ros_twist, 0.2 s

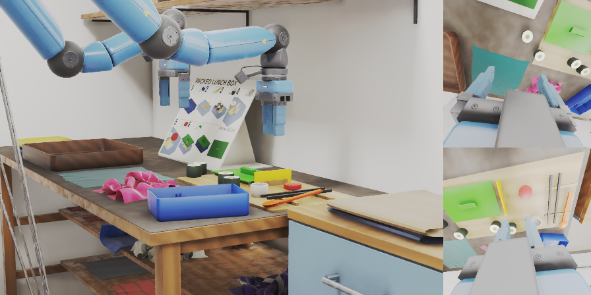R 666 -211 155, 0 0 -100, -6 -100 0, 34. L 593 150 208, 0 0 -100, 0 -100 0, 94. Base. Camera -428 -1612 344, 55 82 -13, 83 -56 -1

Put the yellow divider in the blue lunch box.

right_twist: {linear: {x: 0.098, y: 0.137, z: -0.017}, angular: {x: -0.02, y: 0.02, z: -0.04}}
right_gripper: {position: 0.030}
left_twist: {linear: {x: 0.000, y: 0.000, z: 0.000}, angular: {x: 0.00, y: 0.00, z: 0.00}}
left_gripper: {position: 0.094}
cmd_vel: {linear: {x: 0.000, y: 0.000}, angular: {z: 0.00}}
